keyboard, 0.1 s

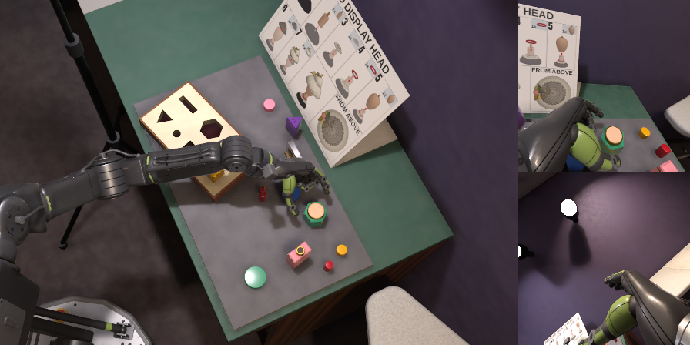R -113 1076 -40, 31 3 95, 92 -28 -28, 96, tips 15 -12 123, 21 106 124, 4 106 125, -13 107 122, -28 104 102. L 168 1407 481, 42 71 -57, -81 0 -59, 51, tips 15 -2 124, 15 -92 126, 7 -43 74, -10 -40 66, -21 -39 60. Base. Camera 1486, 3 93 36, 100 -3 0

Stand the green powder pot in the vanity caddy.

L> d2 f5 s2 e1 x4 thumb 0 -5 0 index 0 5 0
